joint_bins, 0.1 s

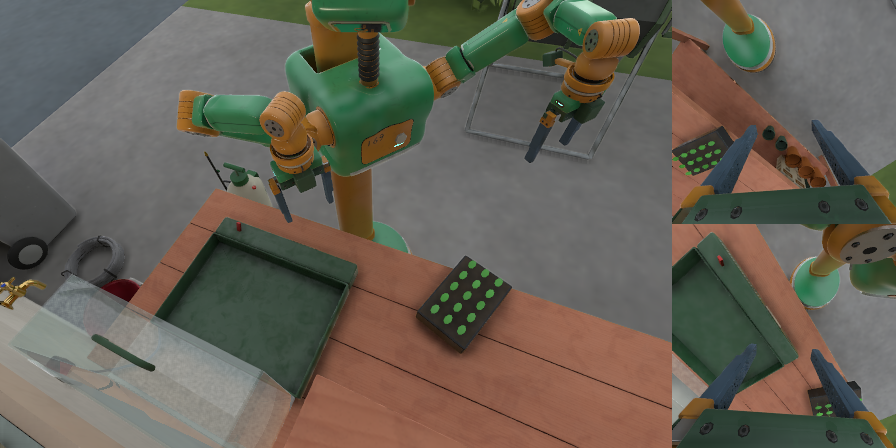R joints 10 127 29 117 -39 102 -141, 226 -239 206, 0 0 -100, 0 100 0, 80. L joints 152 44 -132 82 -51 103 -154, 346 252 207, 0 0 -100, 0 100 0, 80. Torso joints 680. Camera 641 -323 775, -52 17 -84, 45 89 -10

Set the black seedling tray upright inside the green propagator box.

127 128 129 128 128 128 128 255 127 128 129 128 128 128 128 255 121
